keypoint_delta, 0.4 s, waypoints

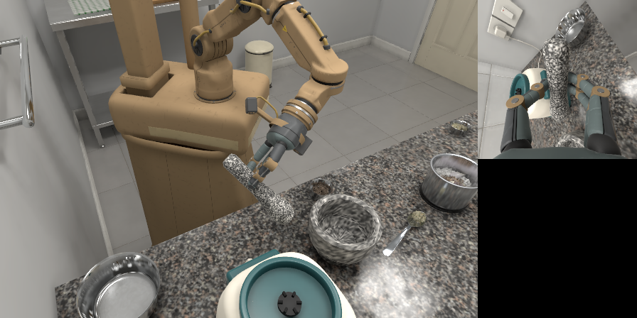R 17 385 381, -59 52 -61, -18 66 73, 20, tips 0 -17 121, 10 18 122, -10 18 123. Camera 574, -1 66 75, 100 2 0

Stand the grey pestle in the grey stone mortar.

R544506520525461470507434442t500526486i500478491m500477490
